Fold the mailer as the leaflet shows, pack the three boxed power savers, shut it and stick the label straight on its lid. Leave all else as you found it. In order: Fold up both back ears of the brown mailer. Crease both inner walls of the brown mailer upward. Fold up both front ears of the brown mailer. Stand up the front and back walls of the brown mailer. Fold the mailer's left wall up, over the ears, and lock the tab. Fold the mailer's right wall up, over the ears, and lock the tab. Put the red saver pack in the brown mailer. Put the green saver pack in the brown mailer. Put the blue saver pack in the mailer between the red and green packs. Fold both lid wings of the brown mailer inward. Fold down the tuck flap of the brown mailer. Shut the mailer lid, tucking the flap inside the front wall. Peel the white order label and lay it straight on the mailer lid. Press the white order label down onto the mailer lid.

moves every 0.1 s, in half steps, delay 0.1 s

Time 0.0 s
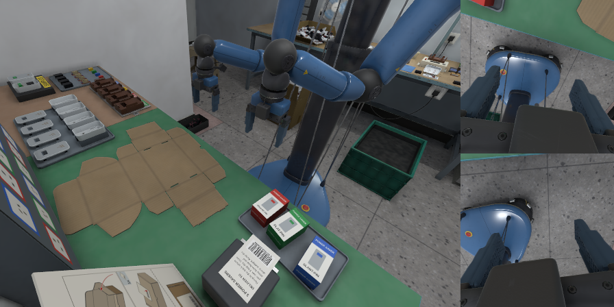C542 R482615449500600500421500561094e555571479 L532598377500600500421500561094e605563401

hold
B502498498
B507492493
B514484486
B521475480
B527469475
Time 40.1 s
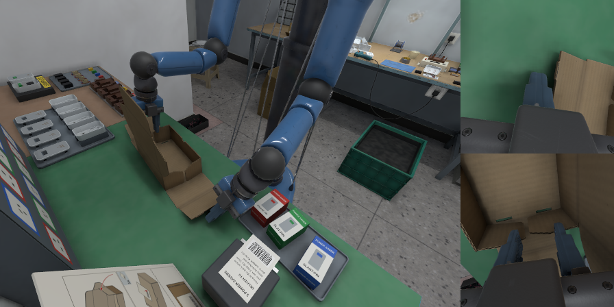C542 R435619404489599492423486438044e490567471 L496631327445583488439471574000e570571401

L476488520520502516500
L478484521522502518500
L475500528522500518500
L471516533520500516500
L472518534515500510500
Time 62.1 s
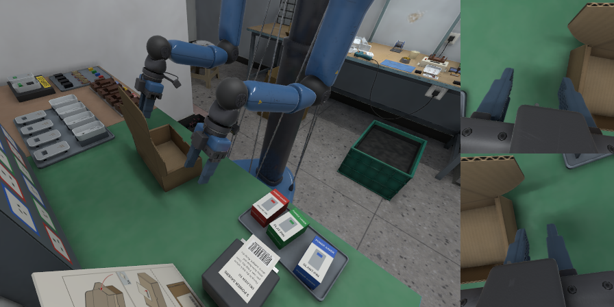C542 R427608420470592475438501578026e502571488 L490609345465590473438499578061e575571409

R479498545 L617510476511498486500
R491500514503500497500 L617510476513498484500
L617510476511498483500
L613512475510500485500
L603524478510500488500
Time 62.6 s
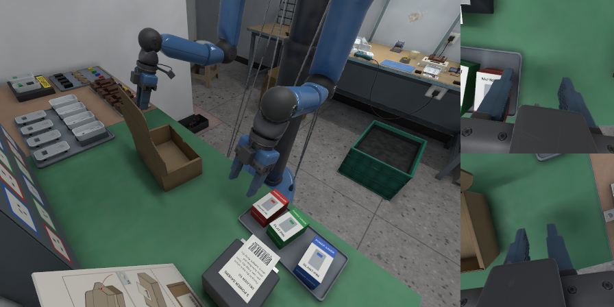C542 R423608428474594479438500578026e501571488 L519610339476595481437500578061e579571414

L583534483509498489500
L549526491505498491500
hold
L501502498
hold
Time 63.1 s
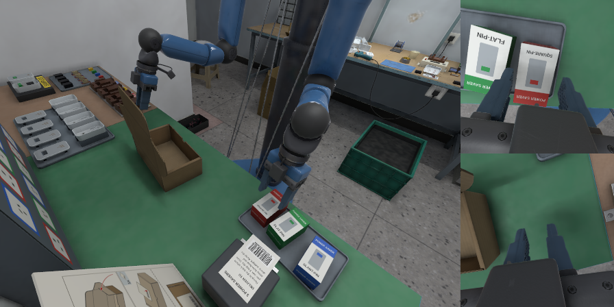C542 R423608428473594479438500578026e501571488 L537616335484598487437500577061e578571415

hold
hold
hold
L500502500
hold
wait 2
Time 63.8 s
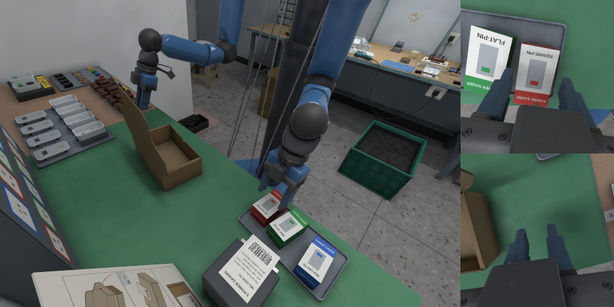C542 R423608428473594479438500578026e501571488 L537616335484598487437500577061e578571415

L503522500
L504544498
L503552500
L502546501500500500497
L502526501500500500496
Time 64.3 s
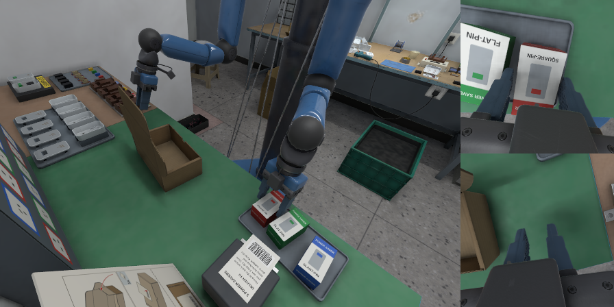C542 R423608428473594479438500578026e501571488 L537626335484598487437500577061e578571416

L500508500
hold
hold
L500498500500500500497
hold
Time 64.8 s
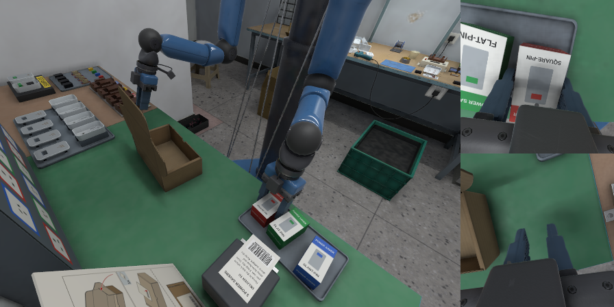C542 R423608428473594479438500578026e501571488 L537627335484598487437500577055e578571416

L500500500500500500497
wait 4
L500494500
L499464502
L497430503
L488416508
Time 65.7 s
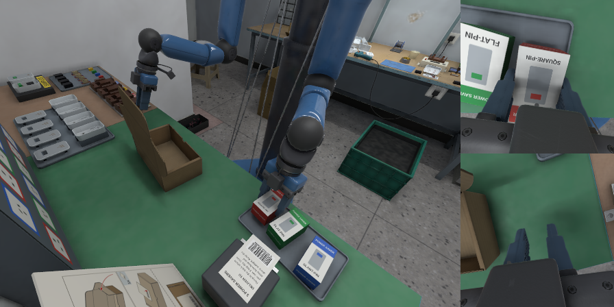C542 R423608428473594479438500578026e501571488 L537622335484598487436500577054e578571416

L472420516
L440446533
L409472552
L396486562
L393488565
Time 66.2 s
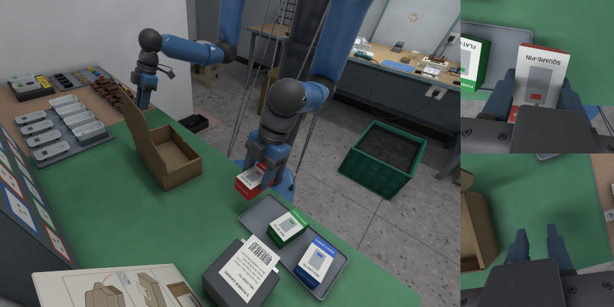C542 R423608428473594479438500578026e501571488 L521607344484598487436500577054e578571413

L392490564
L392490564
L392492564
L390498566502502501500
L389500564
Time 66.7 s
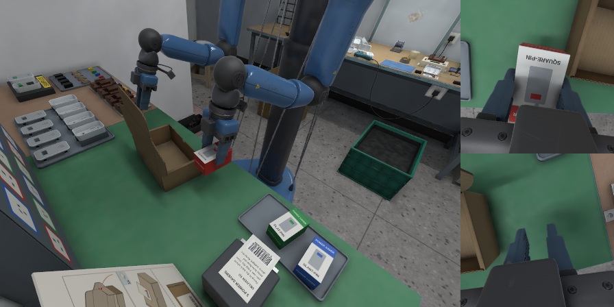C542 R423608428473594479438500578026e501571488 L489604364484598487437501577054e567571405

L389502564
L392502564
L392502564500502500500
L394504564
L399506565500502503500
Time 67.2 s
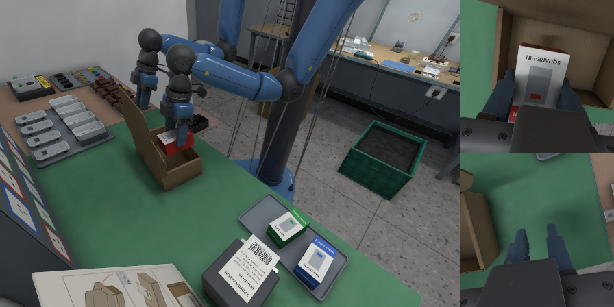C542 R423608428473594479438500578026e501571488 L459605381485598487437501578054e545566404

L414508562
L435510555
L462508534
hold
hold
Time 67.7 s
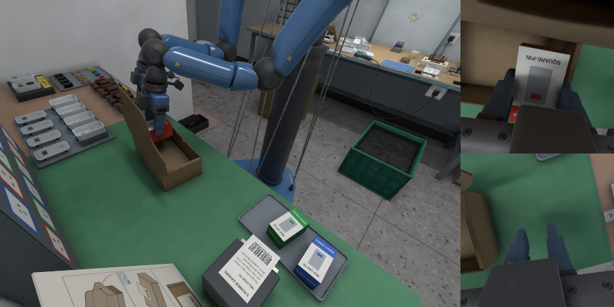C542 R423608428474594479438500578026e501571488 L445607393484598487438500578054e533561406

hold
hold
hold
L497532500
L496564499
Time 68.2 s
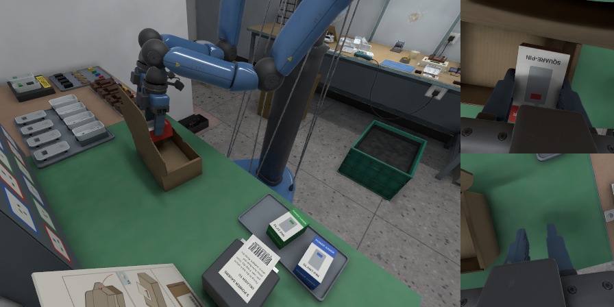C542 R423608428473594479438500578026e501571488 L445608392483598487438500578054e534561406

L498576499
L501572498
L503558500
L500538500500500500508
L499518502
